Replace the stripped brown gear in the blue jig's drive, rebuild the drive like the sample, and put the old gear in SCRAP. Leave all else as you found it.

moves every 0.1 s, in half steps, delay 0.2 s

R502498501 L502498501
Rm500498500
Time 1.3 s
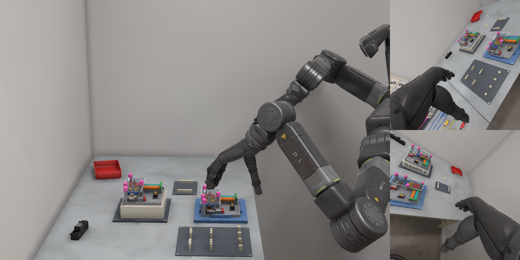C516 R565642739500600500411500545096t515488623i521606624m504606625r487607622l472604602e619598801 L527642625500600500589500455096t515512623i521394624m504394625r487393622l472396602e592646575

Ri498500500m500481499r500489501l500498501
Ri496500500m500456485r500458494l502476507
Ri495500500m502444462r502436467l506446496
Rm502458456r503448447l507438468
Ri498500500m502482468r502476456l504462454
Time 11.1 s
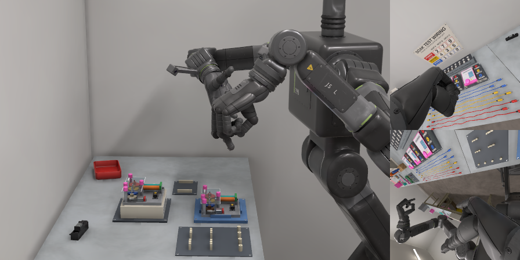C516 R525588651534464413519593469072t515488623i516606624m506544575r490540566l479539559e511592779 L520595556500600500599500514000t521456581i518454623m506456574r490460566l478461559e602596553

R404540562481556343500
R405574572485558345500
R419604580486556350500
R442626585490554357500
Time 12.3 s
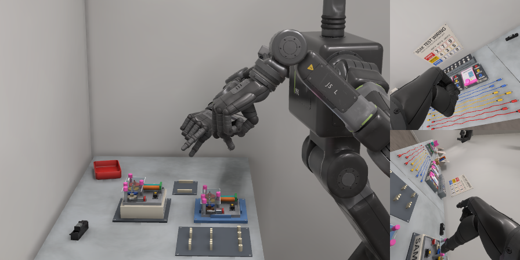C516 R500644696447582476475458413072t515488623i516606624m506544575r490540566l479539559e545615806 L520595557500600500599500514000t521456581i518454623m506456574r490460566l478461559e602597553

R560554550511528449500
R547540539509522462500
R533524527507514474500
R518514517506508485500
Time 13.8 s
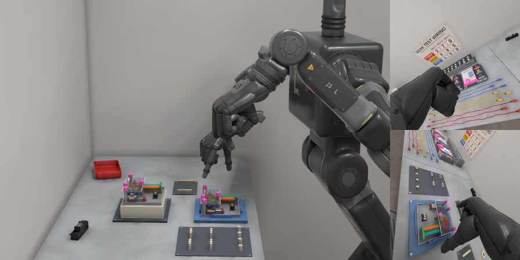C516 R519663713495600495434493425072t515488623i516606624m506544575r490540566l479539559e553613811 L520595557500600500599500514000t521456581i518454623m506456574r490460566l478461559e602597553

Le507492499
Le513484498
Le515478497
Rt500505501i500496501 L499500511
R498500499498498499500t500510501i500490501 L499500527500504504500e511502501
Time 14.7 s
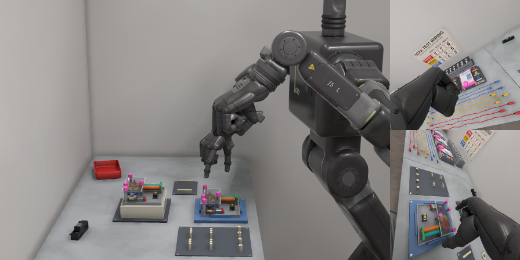C516 R519663713496600495435493425056t515498624i516594625m506544575r490540566l479539559e553613811 L519596563497600500599503511000t521456581i518454623m506456574r490460566l478461559e605595553

R498504495500494500500t500512483i501489486 L469542606501512512500
R499502493500492500500t501509487i502490493 L466548602501512512500
R497504492500492500500t501510492i501490498 L465554601502512513500
R497504492500494500500t501510498i501489500 L466558599501512514500e480484496
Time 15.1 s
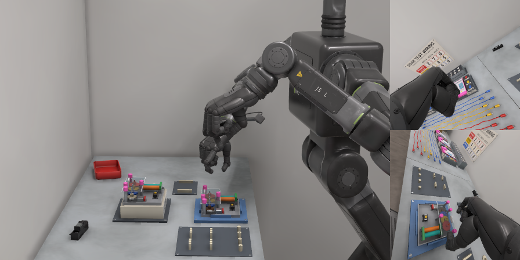C516 R519664711496600495438493422031t516514611i516577608m506544575r490540566l479539559e552613810 L514603584490599500599510503000t521456581i518454623m506456574r490460566l478461559e604597553

R498506490498494499500t501511499i500495500 L467560596500512513500e460526504
R498508490500494500500t501509500i501495500 L468562594500512513500
R497510489500492500500 L469564597501514512500
R499510488500492500500t500497499i501494498m500500499r500500499 L475566598502514513500
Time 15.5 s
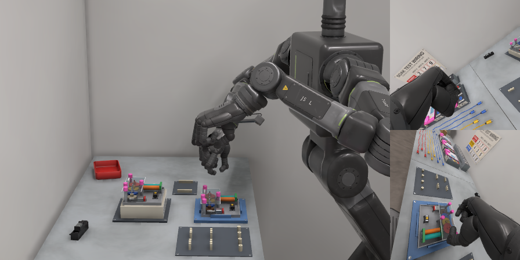C516 R519665709496600494442493419014t517526607i517567608m506544575r490540566l479539559e551614809 L508615603481598501598519495000t521456581i518454623m506456574r490460566l478461559e600595553

R499510488500494500500t500495500i500499500m500500499r500501500 L480566598500512513500
R500510487500494500500t500501500m500499500 L488566595500512513500
R500512487498494499500t500503500m500500501 L494566596501512512500
R499512488498492499500t500504500 L499568597501512512500
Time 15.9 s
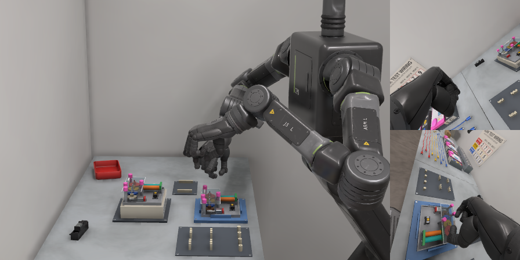C516 R519667707496600495446493416013t517525606i518563607m506544574r490540566l479539559e550616808 L503628622473596503595527486000t521456581i518454623m506456574r490460566l478461559e588615560

R500512491500494500500t500506497i501493497m500500498r500500498l500501499 L506568596500512513500
R500512491500494500500t500501500i499500500m500500499r500499500l501500500 L512568597500512513500
R499512493500494500500i500501500m500500501 L520564594500512513500
R498510495500492500500m500500501r500500501l500500501 L527562594501512512500
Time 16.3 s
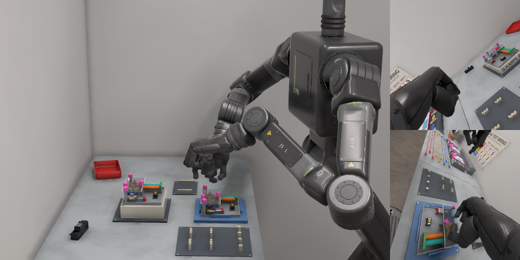C516 R519670705497600494450493414005t517532605i518561607m506543573r490541565l478539559e549618806 L503642642466594506591535478000t521456581i518454623m506456574r490460566l478461559e585632573

R498510495500492500500 L535560593499512511500
R501510494500494500500 L542560592501512512500
R500510496500494500500 L547558591500512513500e552538557
R500508496500494500500 L554556587500512513500e556530552
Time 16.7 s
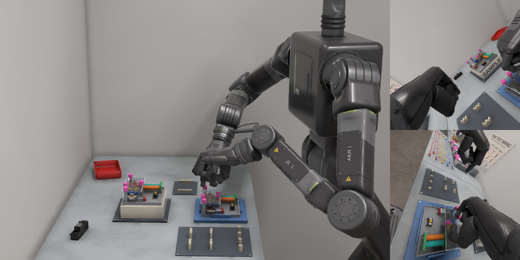C516 R519672704497600494454493411008t517530606i518563607m506543574r490540566l478539560e548619805 L509654661459591508586542471000t521456581i518454623m506456574r490460566l478461559e591645586

R499508497500492500500 L559556585501512512500e561526552
R499506497500494500500 L561556582501512512500e563520552
R498506499500494500500 L557558580501512512500
R499504497500494500500 L547564574501512512500
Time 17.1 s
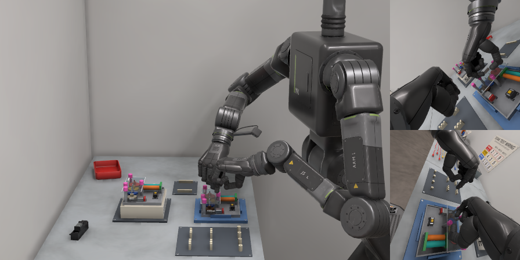C516 R519674703497600494458493409008t517530606i518563607m506543574r490540566l478539560e547619804 L520666679452587512580549464000t521456581i518454623m506456574r490460566l478461559e602651597

R498504499500494500500 L530560559499512511500e530508534
R498502499500496500500 L512550538500510509500e516504522
R496502498500496500500 L499534520502506505500
hold
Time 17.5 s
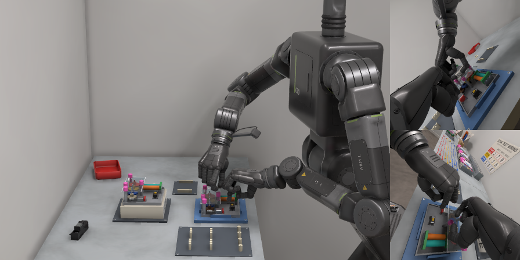C516 R519675703497600493462493408008t517530606i518563607m506543574r490540566l478539560e546619804 L528677693446583516572555457000t521456581i518454623m506456574r490460566l478461559e612654607

hold
hold
hold
hold
hold
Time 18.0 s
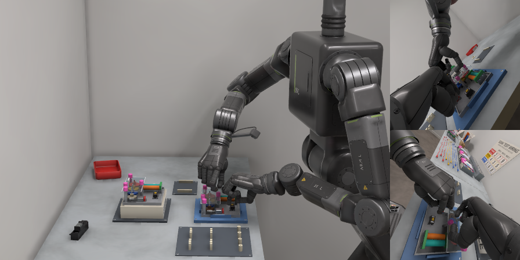C516 R519675703497600493463493407008t517530606i518563607m506543574r490540566l478539560e546618804 L528681694445582517571556457000t521456581i518454623m506456574r490460566l478461559e613654609

R499500497 L497498496
R500500496 L496498495
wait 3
R498512499 L495512502
R501522498 L492524503500502500500
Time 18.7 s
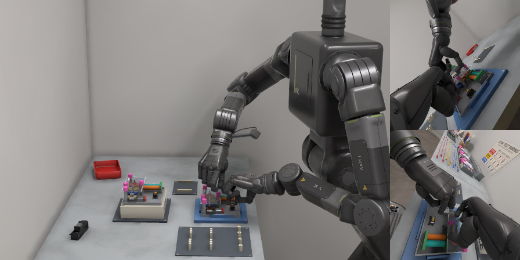C516 R519675703497600493463493407008t517530606i518563607m506543574r490540566l478539560e546619804 L527680694445582517571556457000t521456581i518454623m506456574r490460566l478461559e613654608

R501526498 L492526503
R501518498t500503500i500498500 L496520500
R498510499t500505500i500495500 L498520499
R498504499 L499522497
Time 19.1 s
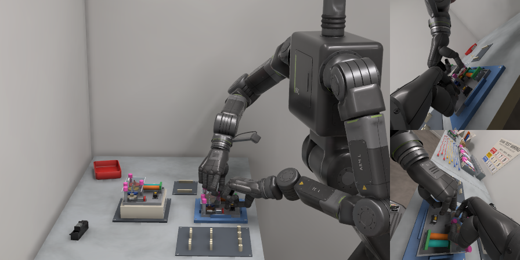C516 R519679703497600493463493407008t517530606i518563607m506543574r490540566l478539560e547620803 L526684695445582518570556456000t521456581i518454623m506456574r490460566l478461559e613655609

Ri500495500 L499526497
Rt500497500i500495500 L499532497i499498501
Rt500498500i500499500 L497534496
Rt501507496i501493496m500500499r500500498l501500499
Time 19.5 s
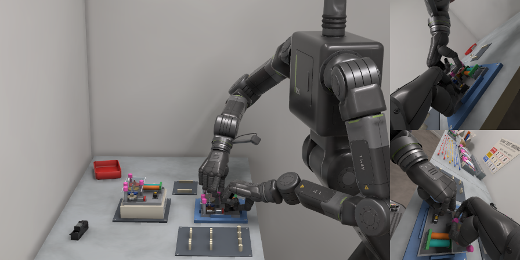C516 R520680703497600493463493407002t517534607i518559608m506543574r490540566l478539560e547620803 L526686695444581518569558457000t521456581i518453624m506456574r490460566l478461559e614655610

R496500500t502517491i503486490m500500497r500500497l501500497 Li500501500
R496496500t503518490i504484489
R496494500t502514492i503487491m500500497r500500497l501500497 Li500503499
R496492500t502517491i503484490m500500497r500500497l501500497
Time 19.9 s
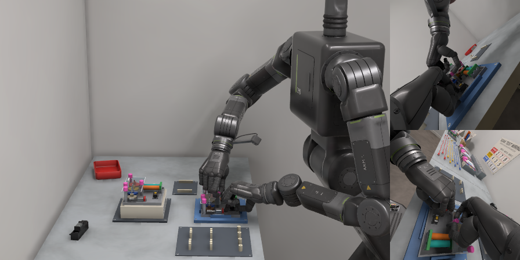C516 R520680703497600493463493407001t517534606i519557607m506543572r490540564l479539558e547620803 L527687695444581519569558457000t521456581i517450625m506456574r490460566l478461559e615655611

R496488500t502519489i504482488m500500497
R496486500t503521487i505480486m500500497r500500497l500500498 Li500503499
R496488500t503522485i505480485m500500497l500500498
R497490501m500500497r500501497l500500498
